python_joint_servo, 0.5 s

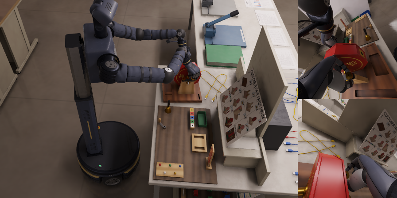R joints 77 3 -92 64 42 -89 101, 649 -15 177, 0 -1 -100, 80 -59 1, 13, tips 16 27 124, 15 66 126, 7 45 65, -10 42 58, -21 41 53. L joints 52 26 -41 69 77 -81 -55, 610 144 175, -1 1 -100, -18 98 1, 13, tips 15 -27 124, 15 -65 126, 6 -45 62, -10 -43 56, -22 -42 51. Torso joints 756. Base. Camera 45 -1425 1535, 14 67 -73, 98 -18 2
right.servo_j([1.339, 0.053, -1.604, 1.108, 0.738, -1.549, 1.761])
right.gripper.move(0.013)
right.move_thumb(0.016, 0.027, 0.124)
right.move_index(0.015, 0.066, 0.126)
right.move_middle(0.007, 0.045, 0.065)
right.move_ring(-0.010, 0.042, 0.058)
right.move_little(-0.021, 0.041, 0.053)
left.servo_j([0.914, 0.446, -0.709, 1.197, 1.346, -1.409, -0.964])
left.gripper.move(0.013)
left.move_thumb(0.015, -0.027, 0.124)
left.move_index(0.015, -0.065, 0.126)
left.move_middle(0.006, -0.045, 0.062)
left.move_ring(-0.010, -0.043, 0.056)
left.move_little(-0.022, -0.042, 0.051)
torso.move(0.756)
base.move(0.000, 0.000, 0.000)

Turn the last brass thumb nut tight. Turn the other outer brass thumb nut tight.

right.servo_j([1.390, 0.339, -1.671, 1.339, 0.975, -0.887, 0.818])
right.gripper.move(0.017)
right.move_thumb(0.015, 0.025, 0.124)
right.move_index(0.015, 0.069, 0.126)
right.move_middle(0.007, 0.044, 0.072)
right.move_ring(-0.010, 0.042, 0.062)
right.move_little(-0.021, 0.041, 0.056)
left.servo_j([0.688, 0.447, -0.624, 1.640, 0.580, -1.334, 0.288])
left.gripper.move(0.017)
left.move_thumb(0.015, -0.024, 0.124)
left.move_index(0.015, -0.069, 0.126)
left.move_middle(0.006, -0.044, 0.070)
left.move_ring(-0.010, -0.041, 0.062)
left.move_little(-0.021, -0.040, 0.056)
torso.move(0.754)
